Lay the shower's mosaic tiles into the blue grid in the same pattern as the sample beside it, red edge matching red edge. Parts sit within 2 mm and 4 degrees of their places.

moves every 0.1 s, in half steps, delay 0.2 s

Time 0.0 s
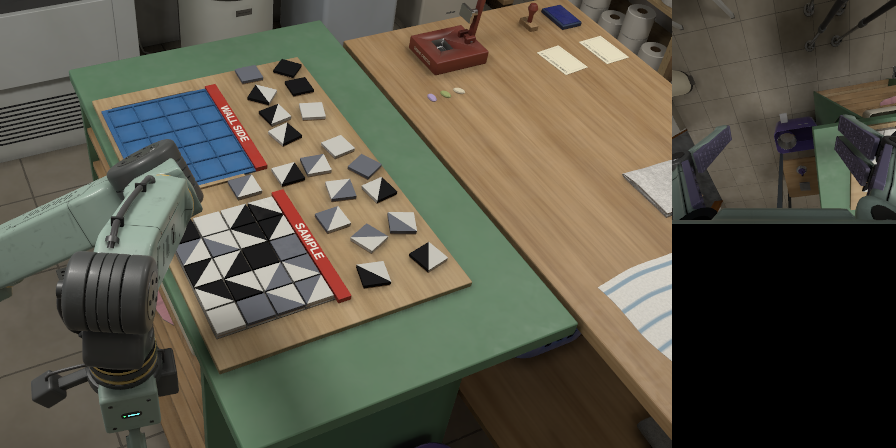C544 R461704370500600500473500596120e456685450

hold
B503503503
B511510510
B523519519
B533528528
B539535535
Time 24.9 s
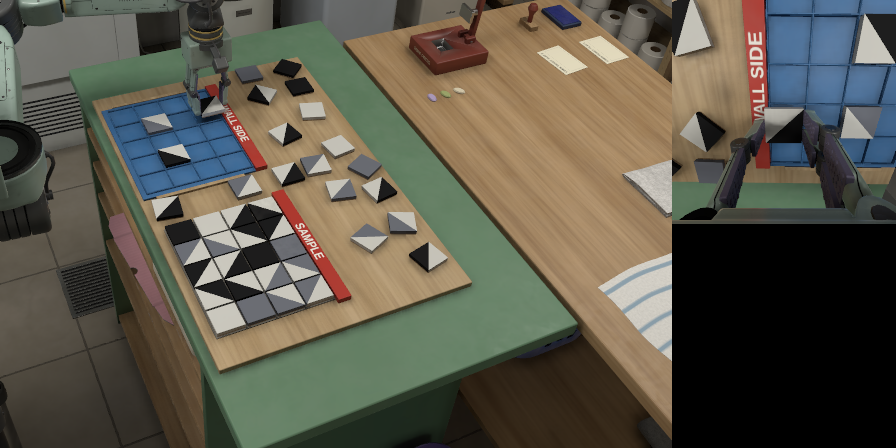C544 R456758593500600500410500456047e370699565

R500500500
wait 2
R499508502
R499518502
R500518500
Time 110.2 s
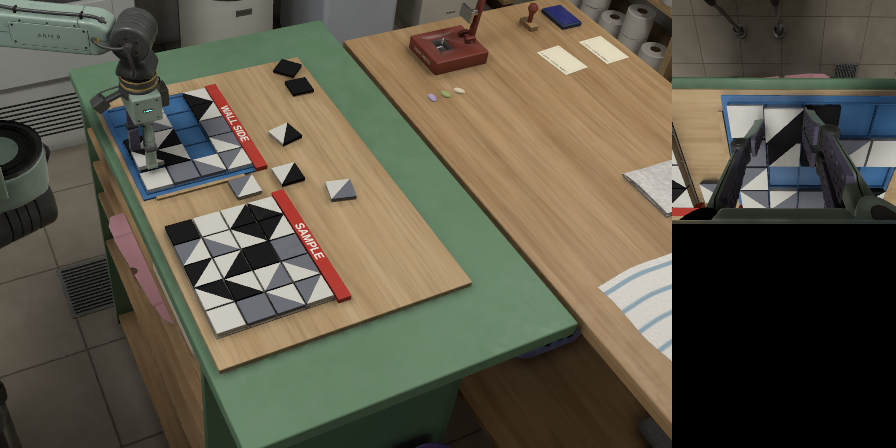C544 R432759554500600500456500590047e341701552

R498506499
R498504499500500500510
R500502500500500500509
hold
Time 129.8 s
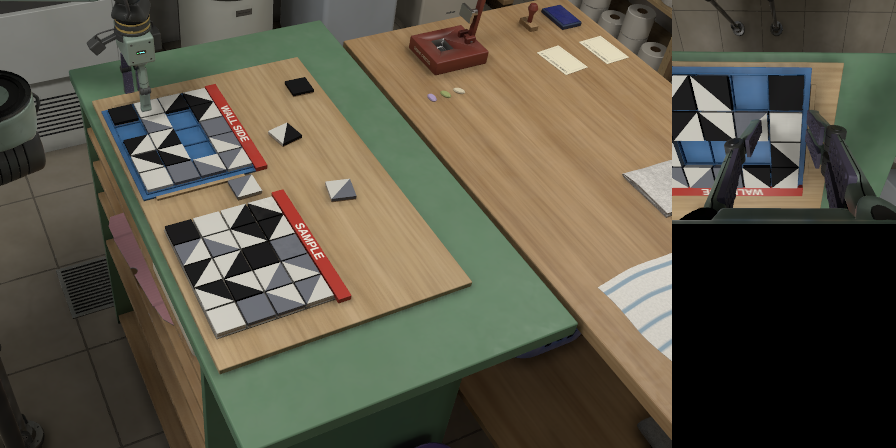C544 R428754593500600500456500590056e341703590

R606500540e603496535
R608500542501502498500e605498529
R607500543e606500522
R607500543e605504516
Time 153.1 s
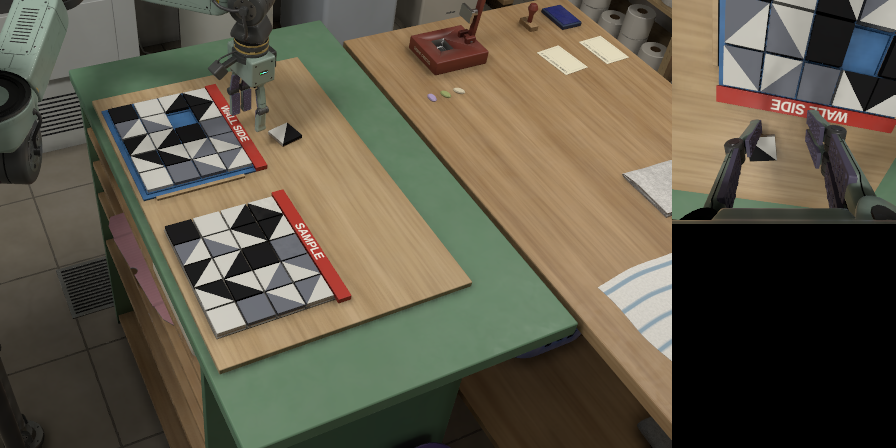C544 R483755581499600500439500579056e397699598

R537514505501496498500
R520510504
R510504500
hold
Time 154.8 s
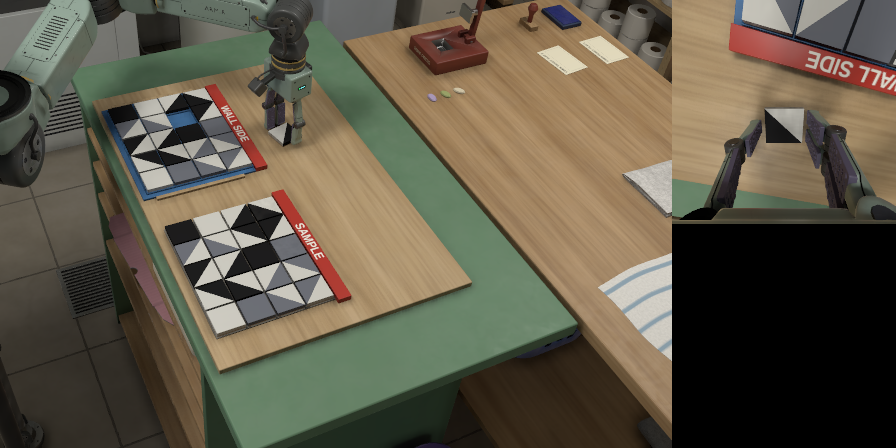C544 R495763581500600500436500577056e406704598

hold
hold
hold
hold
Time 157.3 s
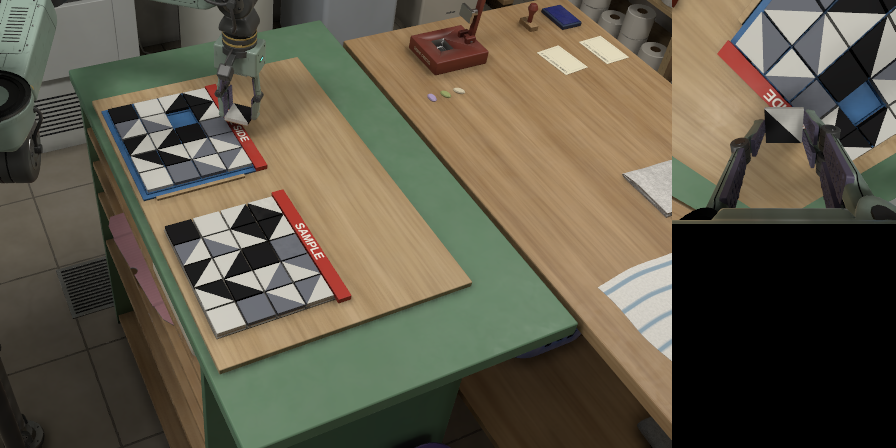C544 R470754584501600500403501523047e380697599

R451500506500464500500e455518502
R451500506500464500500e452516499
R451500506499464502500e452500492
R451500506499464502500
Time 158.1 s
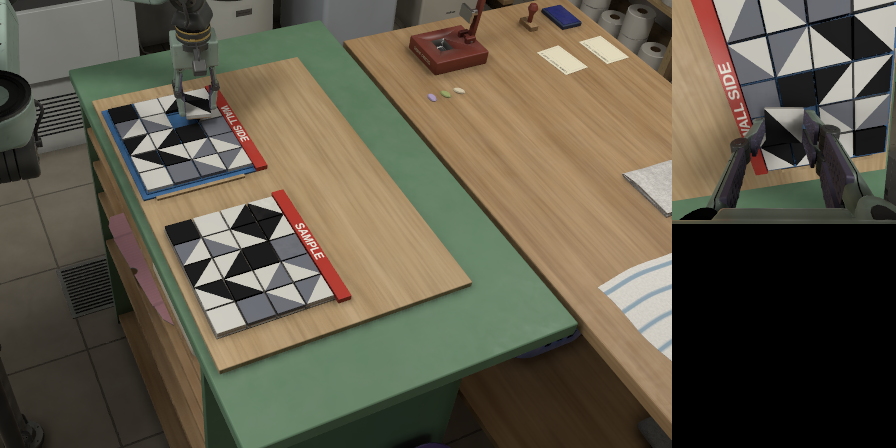C544 R450755587501600500405501470047e358698596

R483512502500488500500
R490508502502492501500
hold
hold
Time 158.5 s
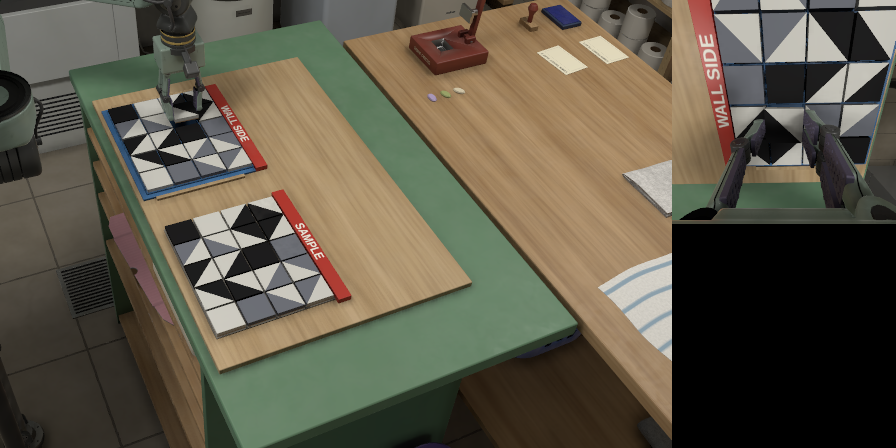C544 R444757588500600500410500457047e354699595

hold
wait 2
R500508497
R500514497
R500514500
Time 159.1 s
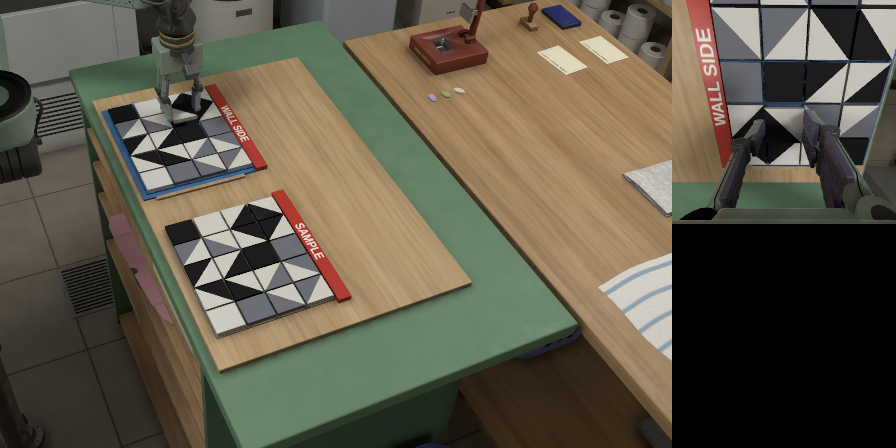C544 R444758588500600500410500456047e354699595

R500508500
R500504500
R500504500500500500510
R500502500498500499509
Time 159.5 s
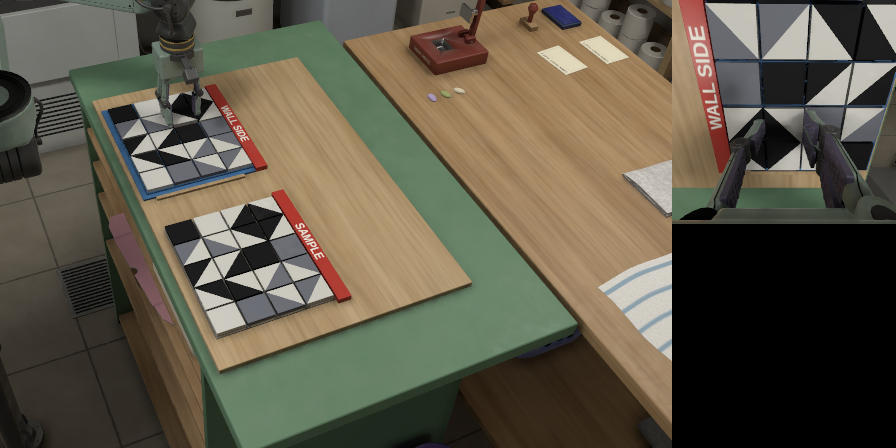C544 R444760588500600500410500456047e354700595

hold
hold
hold
hold
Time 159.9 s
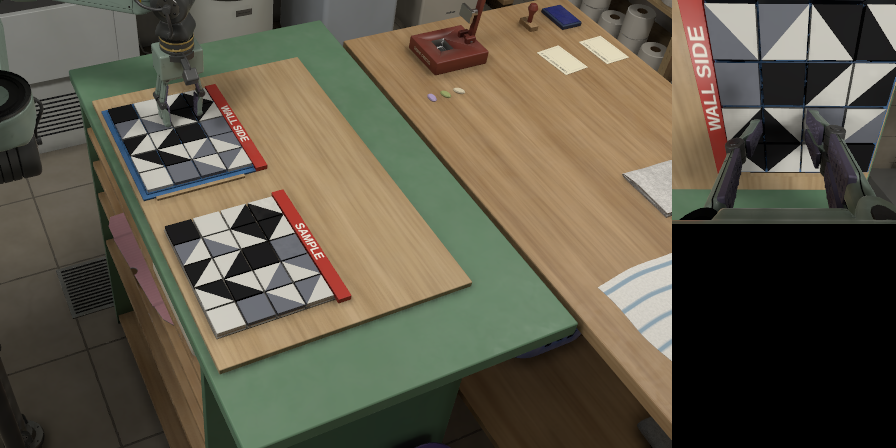C544 R444761588500600499410500456056e354701595

R500498500
R500488500
R500474500500500500540e501480493
R503450490502500501540
R505432475500500500540
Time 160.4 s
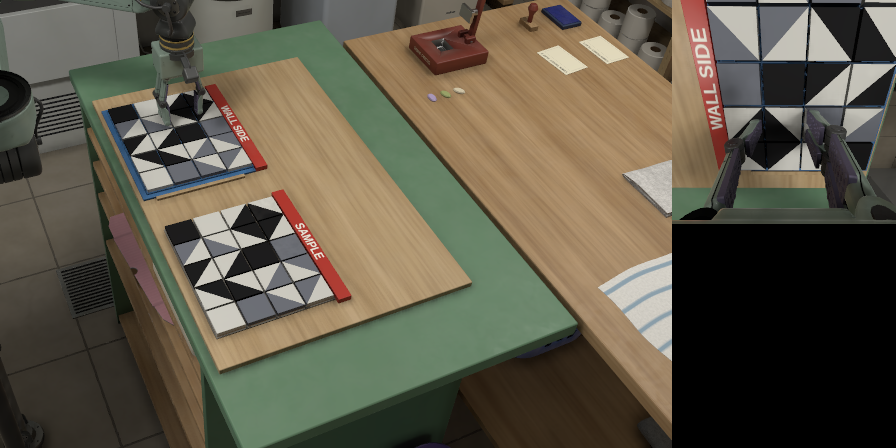C544 R444758588500600499410500456056e354699594

R510428456500500500539e517482498
R513436443e528496507
R517444429
R517456426
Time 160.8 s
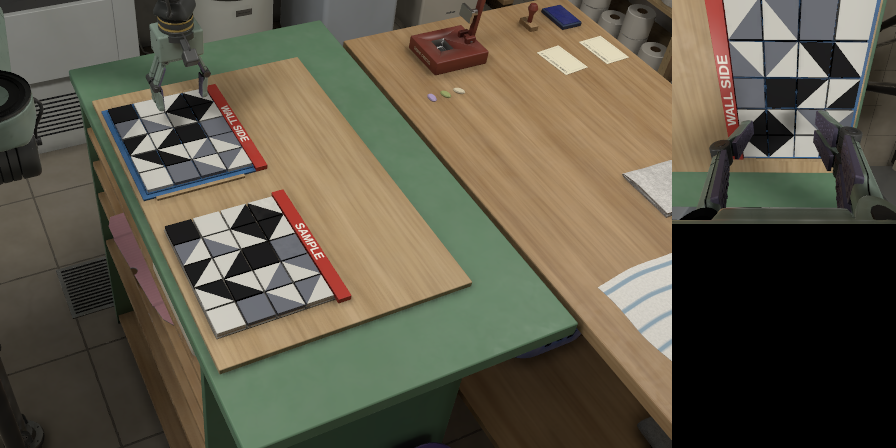C544 R446744579500600500410500456085e357694594

R517462426
R516472436e537484502
R511482452e534502509
R507490467e527512512
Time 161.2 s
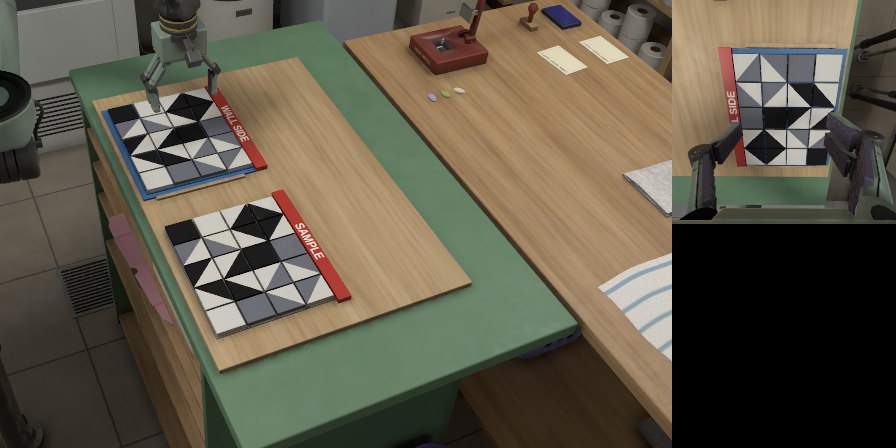C544 R449735564500600501410500456100e365689593

R503496484e515508507
R502498494
hold
hold
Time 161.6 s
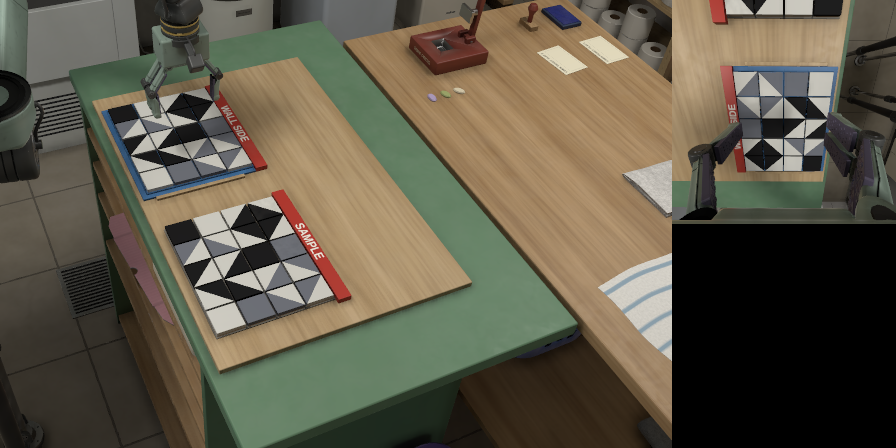C544 R450734560500600500410500456100e369690595

hold
hold
hold
hold
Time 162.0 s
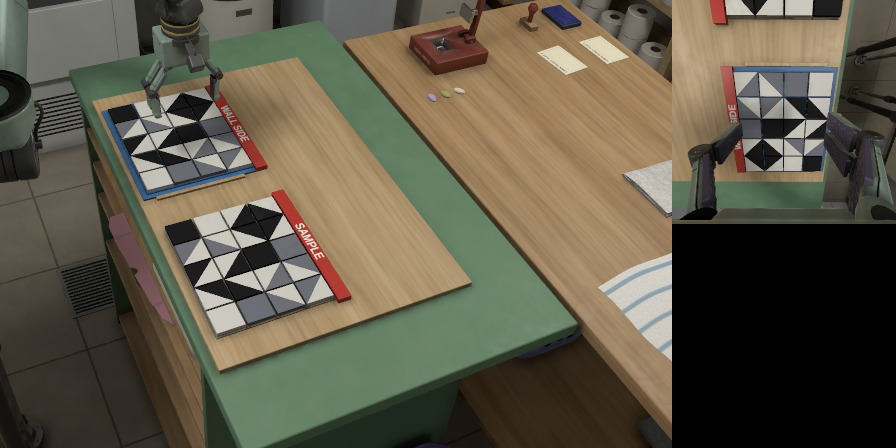C544 R450734560500600500410500456100e369690595

hold
hold
hold
hold
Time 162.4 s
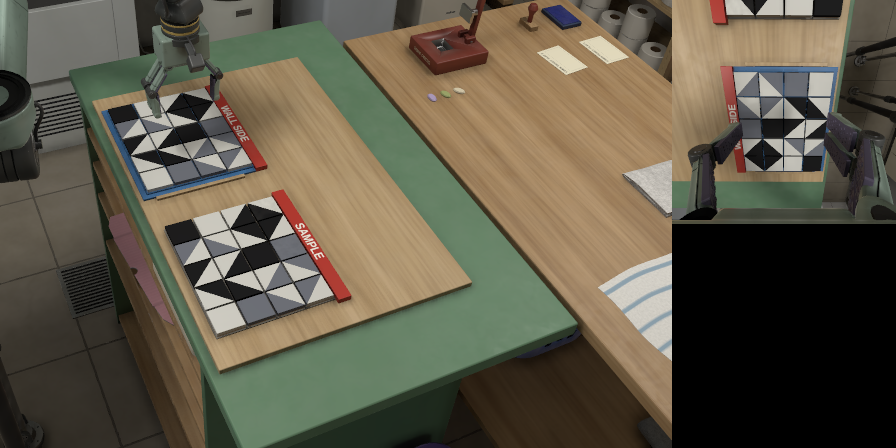C544 R450734560500600500410500456100e369690595

done
